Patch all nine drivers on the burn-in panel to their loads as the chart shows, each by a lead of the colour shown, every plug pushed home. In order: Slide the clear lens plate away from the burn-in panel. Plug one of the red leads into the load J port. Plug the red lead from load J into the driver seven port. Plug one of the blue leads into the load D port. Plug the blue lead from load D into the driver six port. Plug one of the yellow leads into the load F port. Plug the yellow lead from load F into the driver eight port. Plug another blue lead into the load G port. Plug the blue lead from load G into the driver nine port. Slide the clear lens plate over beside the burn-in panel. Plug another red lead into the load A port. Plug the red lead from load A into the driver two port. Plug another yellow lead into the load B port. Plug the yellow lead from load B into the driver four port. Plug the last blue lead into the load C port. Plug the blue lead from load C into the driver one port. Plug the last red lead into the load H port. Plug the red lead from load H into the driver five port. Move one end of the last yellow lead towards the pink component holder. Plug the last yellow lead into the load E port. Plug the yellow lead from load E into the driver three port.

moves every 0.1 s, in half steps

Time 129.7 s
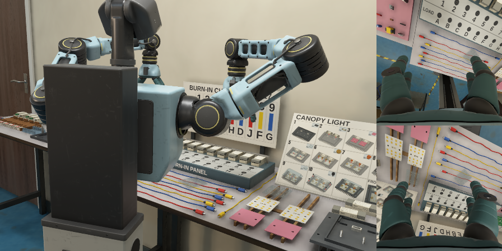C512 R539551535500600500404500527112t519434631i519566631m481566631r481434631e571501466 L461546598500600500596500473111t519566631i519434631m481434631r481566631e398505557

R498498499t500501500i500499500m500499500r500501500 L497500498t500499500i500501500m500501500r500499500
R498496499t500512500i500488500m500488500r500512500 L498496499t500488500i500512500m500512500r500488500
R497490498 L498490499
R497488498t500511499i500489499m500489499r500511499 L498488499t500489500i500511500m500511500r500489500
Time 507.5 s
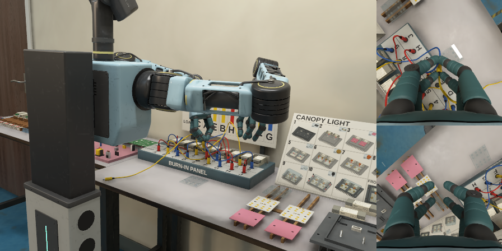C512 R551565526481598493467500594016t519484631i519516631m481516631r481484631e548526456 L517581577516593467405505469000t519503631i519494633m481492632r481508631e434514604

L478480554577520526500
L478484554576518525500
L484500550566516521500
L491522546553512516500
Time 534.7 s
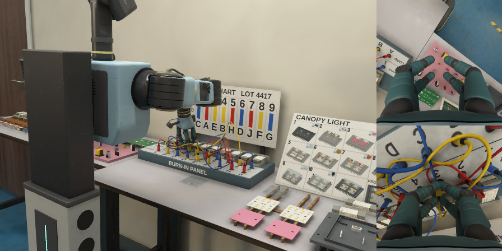C512 R502601625513598518444493582000t519496631i519506632m481507632r481491631e517534544 L409565628500598479400500501016t519516631i519484631m481483631r481516631e343521603

R475498490
R475498490
R481500491
hold
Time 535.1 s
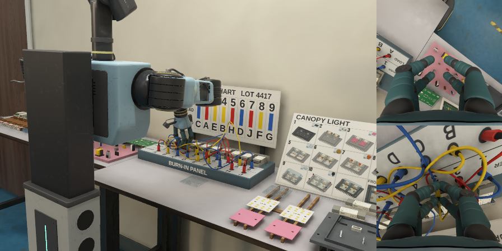C512 R498601624514597518444493582000t519496631i519506632m481507632r481491631e517534544 L409565628500598479400500501016t519516631i519484631m481483631r481516631e343521603

hold
R498502496
R500506497
R500510497
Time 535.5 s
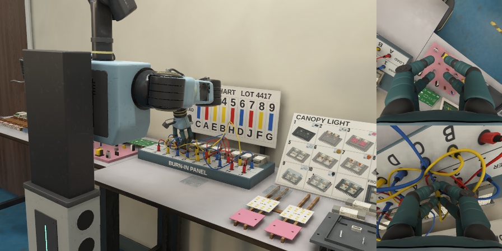C512 R498601624514597518444493582000t519496631i519506632m481507632r481491631e517534544 L409565628500598479400500501016t519516631i519484631m481483631r481516631e343521603

R500514497
hold
R502516497
Re496500502
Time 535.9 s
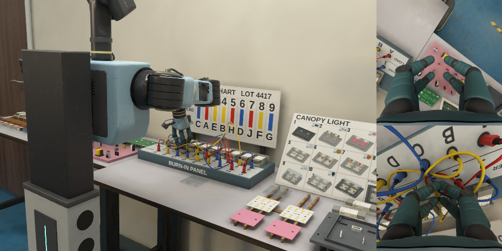C512 R497602624514597518444493582000t519496631i519506632m481507632r481491631e517534544 L409565627500598479400500501016t519516631i519484631m481483631r481516631e343521603

hold
hold
hold
hold
R506510499
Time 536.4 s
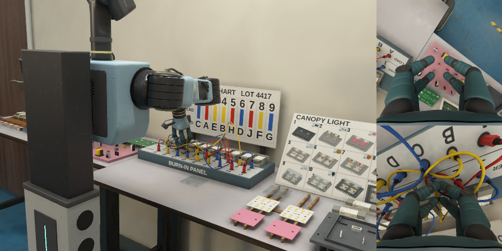C512 R497602624514597518443493582000t519496631i519506632m481507632r481491631e517533544 L409565627500598479400500501016t519516631i519484631m481483631r481516631e343521603

R504506498
R504500498
R504494495501500506500
R504494495504500508500
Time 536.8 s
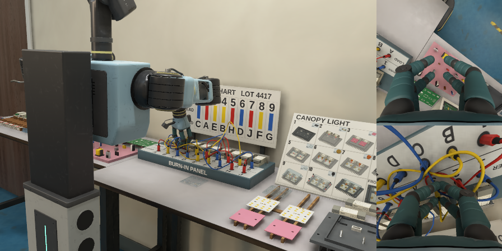C512 R497601624514597518443493582000t519496631i519506632m481507632r481491631e517533544 L409565628500598478400500501016t519516631i519484631m481483631r481516631e343521603

R502494494508500513500
R502494494511500515500
R502494494513500517500
R502496494511500515500
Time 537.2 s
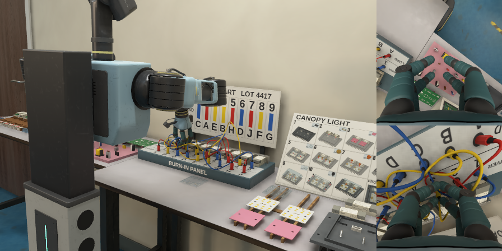C512 R497601624507597523444485582000t519496631i519506632m481507632r481491631e522533541 L409565628500598479400500501016t519516631i519484631m481483631r481516631e343521603

R501498496508500513500
R501498496506500509500
R502500497
R501502498
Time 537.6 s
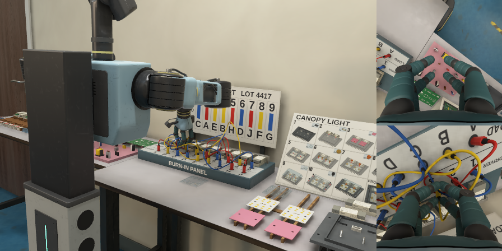C512 R497600624501596527445478581000t519496631i519506632m481507632r481491631e525534539 L409565628500598478400500501016t519516631i519484631m481483631r481516631e343521603

R501506498
R501510498
R501512496
R501514496
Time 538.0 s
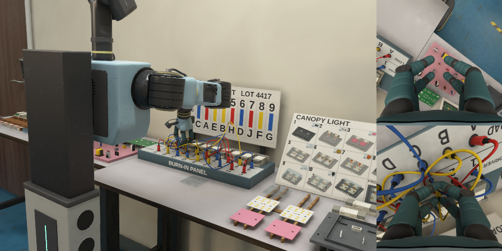C512 R497601624501596527446478581000t519496631i519506632m481507632r481491631e525535539 L409565628500598479400500501016t519516631i519484631m481483631r481516631e343521603

R500516497
R501516498
hold
hold
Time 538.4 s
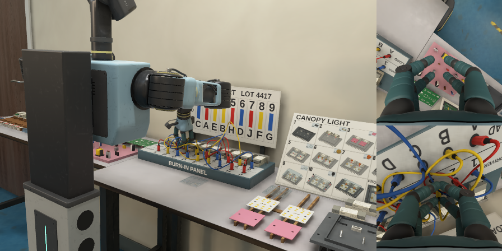C512 R498601624502596528445478581000t519496631i519506632m481507632r481491631e525535539 L409565627500598479400500501016t519516631i519484631m481483631r481516631e343521603

R500512497
R500508497
R501502496497500500500
R502498497496500499500
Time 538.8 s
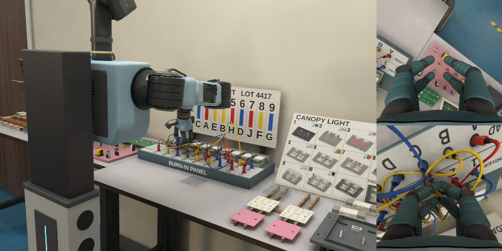C512 R498601624502596528445478581000t519496631i519506632m481507632r481491631e525535539 L409565627500598479400500501016t519516631i519484631m481483631r481516631e343521603

R501496498494500495500
R500496500490500490500
R498498499488500486500
R500498500487500483500
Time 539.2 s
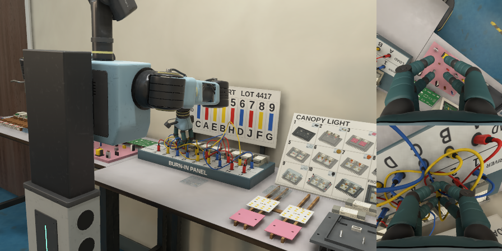C512 R498601624506597523445484582000t519496631i519506632m481507632r481491631e522534541 L409565628500598478400500501016t519516631i519484631m481483631r481516631e343521603

R498498499491500486500
R498498499493500490500
R498500499496500492500
hold
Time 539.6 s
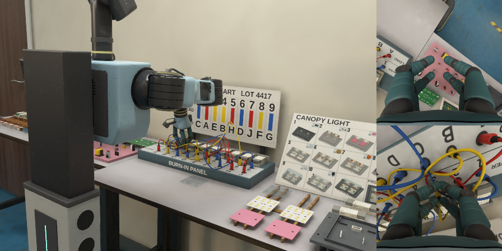C512 R498601624512598518444492582000t519496631i519506632m481507632r481491631e518533543 L409565628500598479400500501016t519516631i519484631m481483631r481516631e343521603

hold
hold
hold
hold
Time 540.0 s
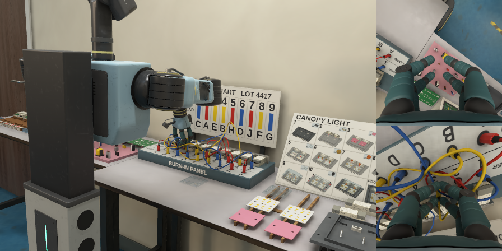C512 R498601624513597518444493582000t519496631i519506632m481507632r481491631e517533544 L409565628500598479400500501016t519516631i519484631m481483631r481516631e343521603

hold
hold
hold
hold
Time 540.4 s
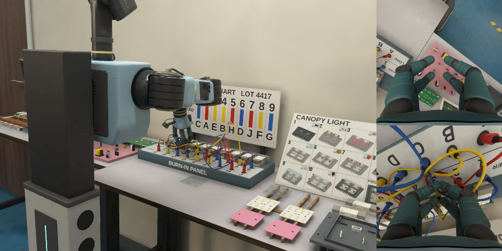C512 R498601624514597518444493582000t519496631i519506632m481507632r481491631e517533544 L409565628500598479400500501016t519516631i519484631m481483631r481516631e343521603

hold
R502500497
R502504497
R502508497
